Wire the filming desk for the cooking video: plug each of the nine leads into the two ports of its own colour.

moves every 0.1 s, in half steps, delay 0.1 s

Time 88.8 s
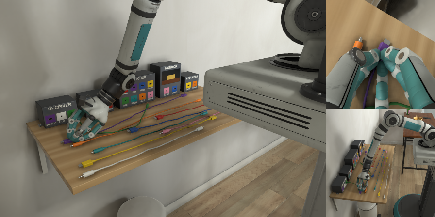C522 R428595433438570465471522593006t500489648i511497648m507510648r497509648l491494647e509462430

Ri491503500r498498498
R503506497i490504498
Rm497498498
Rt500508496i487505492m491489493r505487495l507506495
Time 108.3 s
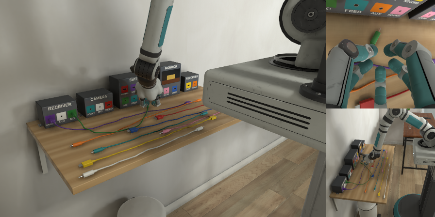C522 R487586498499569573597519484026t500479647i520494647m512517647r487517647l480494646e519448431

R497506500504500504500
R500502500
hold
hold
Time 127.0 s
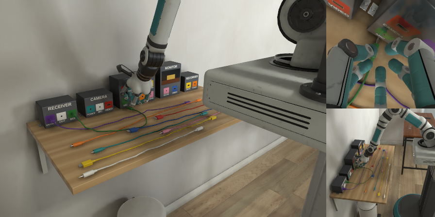C522 R469586499463580547590518540026t500479647i522493647m512517646r488517646l480493646e527446437

R523500490511482512500
R526500490513478512500
R526502490512478513500
R523504493511482512500
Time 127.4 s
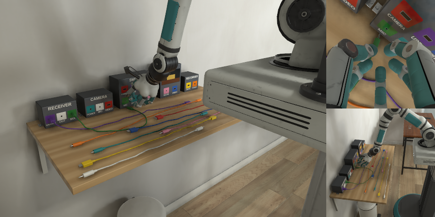C522 R473586497450572548582521553026t500479647i520494647m512517646r488517646l480493646e530446440

R516504494507488507500
R510502496504492504500
hold
hold
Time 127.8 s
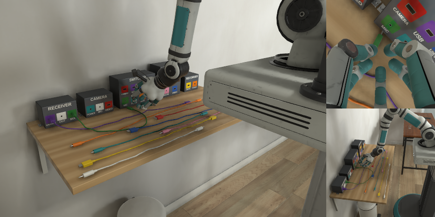C522 R476587496441566546575523563026t500479647i520494647m512517646r488517646l480493646e532448445

R501498499
hold
hold
R497500503
R490504506
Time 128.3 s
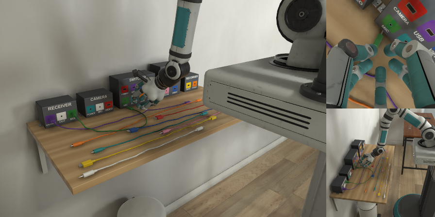C522 R476587496441566546574523563026t500479647i520494647m512517646r488517646l480493646e532448445

R480508510500502500500
R472510514
R472514514501502501500
R477516513
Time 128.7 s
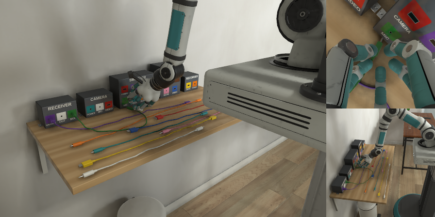C522 R470590498441566547575523562026t500479647i520494647m512517646r488517646l480493646e530451445

R487514509
R496514504
R501512501
R503508500t500501500i499500500
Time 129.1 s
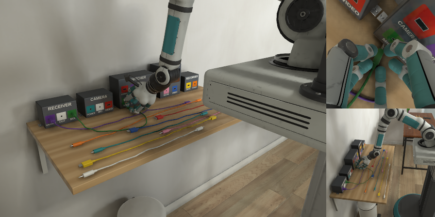C522 R467593500441566547575523562026t500479647i520494647m512517646r488517646l480493646e527455446

R503506500t500505500i495501500m498497500r502497500l503502500
R504508499m497496500l503502501
R504508499t500505500i495502500r501497501l502503501
R504508499t500505500i494502500m497496500r500497501l502503501
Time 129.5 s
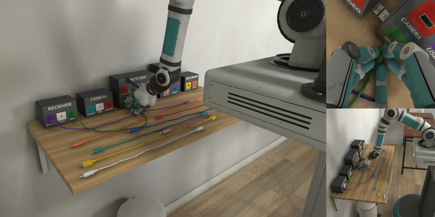C522 R468594500441566547575523562018t500483647i517494647m511514647r492514645l485493646e526456446

R506508498t500505500i495502500m497496500r500497501l503503501
Rt500505500i494502500m497496500r500496501l503503501
R506508498t500506500i494502500m497496500r500496501l503504501
R506508498t500507499i493502499m496495499r500495500l504504500
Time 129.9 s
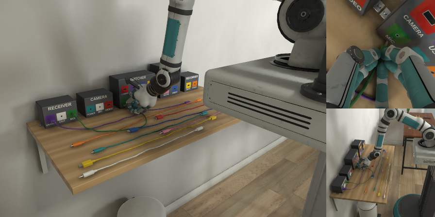C522 R468595499441566547575523562010t500487648i512496648m509511647r495512646l490494647e526457447

Rt500508499i492503501m495495499r500494500l505505501
Rt500509498i491503500m494493501r501493501l506505502
R504506499t500511498i490503498m493492500r502492502l502504500
R503508500t500513497m492490498r503490500l500503497
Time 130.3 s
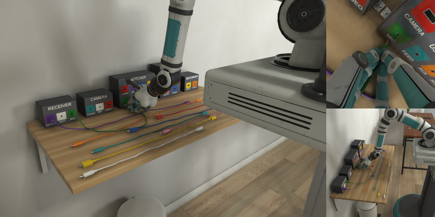C522 R469595499441565547575523562009t500488651i509497651m509510651r496511649l492495651e526457447

Ri491503496m491490495
Rt500516492i486505493m487485491r506485493l515508494
R501504499t500517492i486505493
R503500497i486505493m487486492
